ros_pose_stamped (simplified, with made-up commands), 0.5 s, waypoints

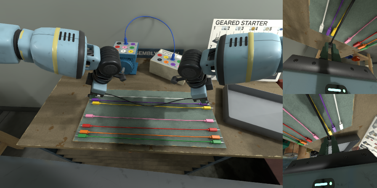R 504 -228 935, 3 -52 -85, 99 -11 10, 11. L 487 249 940, 1 53 -85, -97 -19 -13, 11. Base. Camera 169 7 1349, 63 6 -77, 9 -100 0
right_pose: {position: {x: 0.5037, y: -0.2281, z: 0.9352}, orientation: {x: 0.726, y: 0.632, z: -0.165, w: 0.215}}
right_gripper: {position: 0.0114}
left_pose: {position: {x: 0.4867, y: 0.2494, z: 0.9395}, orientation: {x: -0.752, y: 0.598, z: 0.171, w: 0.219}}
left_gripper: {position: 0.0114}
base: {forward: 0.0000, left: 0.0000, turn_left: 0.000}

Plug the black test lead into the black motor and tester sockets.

right_pose: {position: {x: 0.5823, y: -0.1754, z: 0.9853}, orientation: {x: 0.829, y: 0.551, z: 0.032, w: 0.091}}
right_gripper: {position: 0.0000}
left_pose: {position: {x: 0.5872, y: 0.2384, z: 1.0098}, orientation: {x: -0.877, y: 0.463, z: -0.039, w: 0.121}}
left_gripper: {position: 0.0000}
base: {forward: -0.0001, left: -0.0002, turn_left: 0.000}
